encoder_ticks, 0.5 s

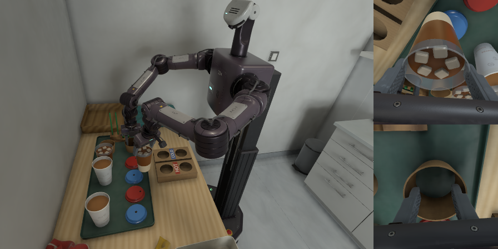R joints 80 24 -114 69 -61 0 42, 538 -168 57, 0 -1 -100, -100 -9 0, 44. L joints 83 42 -95 107 -62 -10 94, 483 72 201, 18 -29 -94, 85 52 0, 82. Torso joints 838. Base. Camera 515 817 838, -25 -80 -55, -97 24 9
2957,2326,755,2834,1356,2053,2523,44,2995,2522,968,3268,1339,1935,3113,82,838,0,0,2048

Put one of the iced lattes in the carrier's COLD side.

2957,2324,755,2831,1356,2054,2522,44,2985,2458,957,3459,1304,1850,3255,80,839,0,0,2048
